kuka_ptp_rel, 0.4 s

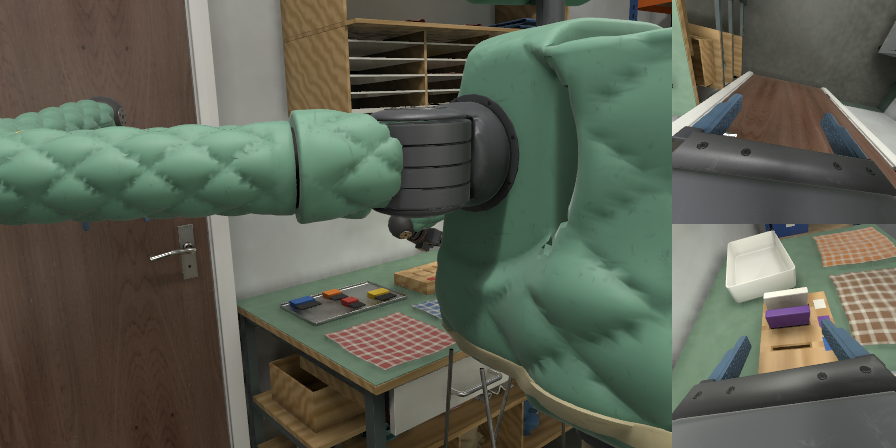R joints 84 50 -111 89 40 -106 -52, 827 -544 908, 5 -87 -49, -99 -9 6, 99. L joints 93 66 -84 102 93 -98 36, 755 467 1159, 0 0 -100, 0 100 0, 110. Torso joints 737. Base. Camera -430 707 1346, 82 -54 -19, -56 -83 -6

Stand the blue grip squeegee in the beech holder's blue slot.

R: PTP_REL {A1 1.40, A2 -1.54, A3 1.58, A4 1.76, A5 6.69, A6 3.63, A7 -9.50}
L: PTP_REL {A1 -0.04, A2 0.01, A3 -0.02, A4 0.01, A5 -0.03, A6 0.05, A7 0.00}
